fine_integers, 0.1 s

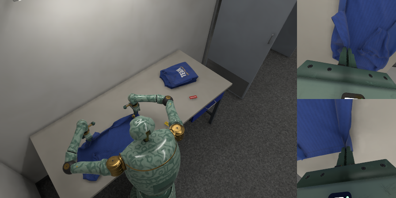R 564 -122 869, 0 -1 -100, 99 14 0, 3. L 486 333 917, -1 0 -100, -98 -18 1, 3. Base. Camera -420 258 2342, 56 -30 -77, -50 -87 -3
56427,-12204,86855,20547,23730,-100,326,48606,33273,91721,24072,-20128,-164,329,0,0,0

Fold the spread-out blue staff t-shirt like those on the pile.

56163,-12353,87240,20548,23729,-98,538,48267,33873,93406,24328,-19807,-171,0,0,0,0
